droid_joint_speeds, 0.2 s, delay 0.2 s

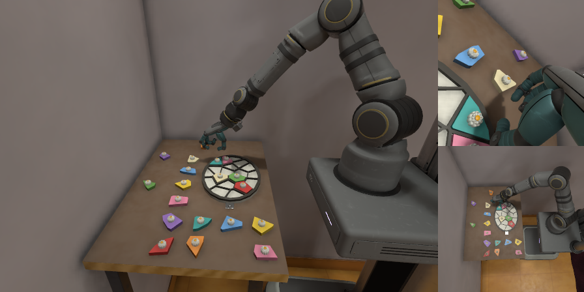R joints 56 30 28 116 26 4 -51, 478 -186 900, 0 0 -100, 99 -15 0, 17, tips 14 19 91, 14 60 92, 6 37 61. Torso joints 578. Base. Camera 383 513 1289, 9 -88 -47, -99 -10 -1

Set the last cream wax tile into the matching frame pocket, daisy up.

[-0.17, 0.46, -0.05, -0.59, -0.16, 0.21, -0.10, 0.79, 0.000, 0.000, 0.000, 0.000, 0.000, 0.000, 0.000, 0.000, 0.000, 0.000, 0.000, 0.000, 0.00]
